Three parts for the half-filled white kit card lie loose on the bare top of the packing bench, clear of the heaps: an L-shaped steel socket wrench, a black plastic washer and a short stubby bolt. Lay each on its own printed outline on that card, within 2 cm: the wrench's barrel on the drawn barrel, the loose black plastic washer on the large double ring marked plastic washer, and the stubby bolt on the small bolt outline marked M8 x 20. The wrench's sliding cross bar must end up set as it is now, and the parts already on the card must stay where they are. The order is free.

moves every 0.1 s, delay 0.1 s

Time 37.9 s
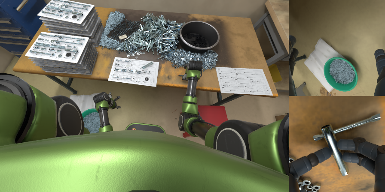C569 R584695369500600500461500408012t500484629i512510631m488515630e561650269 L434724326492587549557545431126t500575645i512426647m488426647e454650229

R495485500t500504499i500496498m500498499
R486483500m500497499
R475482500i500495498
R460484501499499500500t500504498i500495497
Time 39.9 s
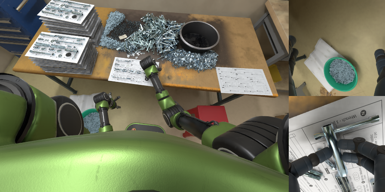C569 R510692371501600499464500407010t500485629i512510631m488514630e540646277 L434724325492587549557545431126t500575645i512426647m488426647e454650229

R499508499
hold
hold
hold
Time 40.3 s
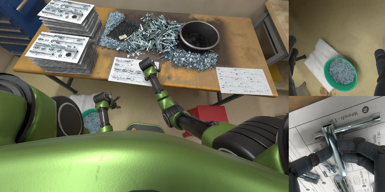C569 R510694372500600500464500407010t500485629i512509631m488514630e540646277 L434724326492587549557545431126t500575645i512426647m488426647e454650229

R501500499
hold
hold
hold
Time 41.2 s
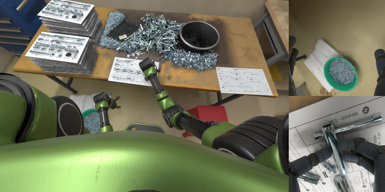C569 R510694372500600500464500407012t500484629i512510631m488515630e540646277 L434724326492587549557545431126t500575645i512426647m488426647e454650229

Rt500496500i500505500m500505500
Rt500496500i500509500m500503500
Rt500498500
hold
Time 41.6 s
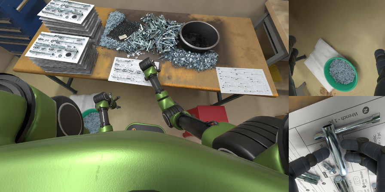C569 R510694371500600500464500407022t500479629i512517631m488519630e540646277 L434724326492587549557545431126t500575645i512426647m488426647e454650229

Ri500501499
hold
R500498499
R500496499
R500492499
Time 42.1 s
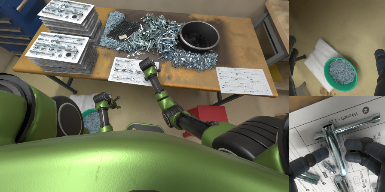C569 R510694371500600500464500407023t500479629i512519630m488519630e540646277 L434724326492587549557545431126t500575645i512426647m488426647e454650229

R500488499
R500484500
R501482500
R501485499
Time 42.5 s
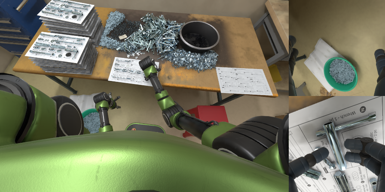C569 R510690371500600500464500407023t500479629i512519630m488519630e539645278 L434724326492587549557545431126t500575645i512426647m488426647e454650229

hold
hold
hold
hold
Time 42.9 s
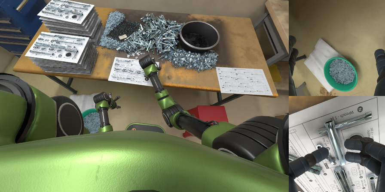C569 R510688371500600500464500407023t500479629i512519630m488519630e539645278 L434724326492587549557545431126t500575645i512426647m488426647e454650229

R501486499t500496500i500505500m500505500
R503473497502500500500t500488501i500513501m500513501
R514462487506500501500t500480512i500520512m500520512
R527461474512500502500t500484511
R541465462517500503500
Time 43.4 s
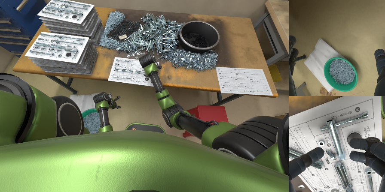C569 R512680370500600503464503407054t500464637i512535638m488535638e542647274 L434724325492587549557545431126t500575645i512426647m488426647e454650229

R549469454521500503500i500503502m500503502
R554473451523500503500
R554475450523500503500
R551478453522500502500
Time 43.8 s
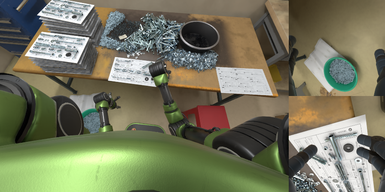C569 R526671357496597525464522409065t500459641i512540642m488540642e553654250 L434724326492587549557545431126t500575645i512426647m488426647e454650229

R545480458519500502500
R536484465516500502500
R528487473512500502500
R517491483508500501500
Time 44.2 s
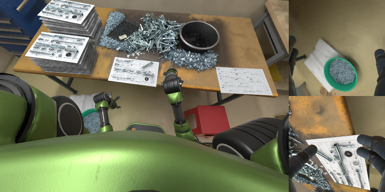C569 R539665346494590544463538415065t500459641i512540642m488540642e560653228 L434724326492587549557545431126t500575645i512426647m488426647e454650230

R509495491
hold
hold
hold
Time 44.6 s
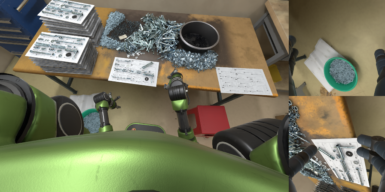C569 R543663343493587548463543417065t500459641i512540642m488540642e561652223 L434724326492587549557545431126t500575645i512426647m488426647e454650230

hold
R500500499
hold
hold
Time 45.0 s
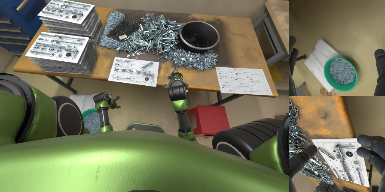C569 R543663343493587548463543417065t500459641i512540642m488540642e561652223 L434724326492587549557545431126t500575645i512426647m488426647e454650230

hold
hold
hold
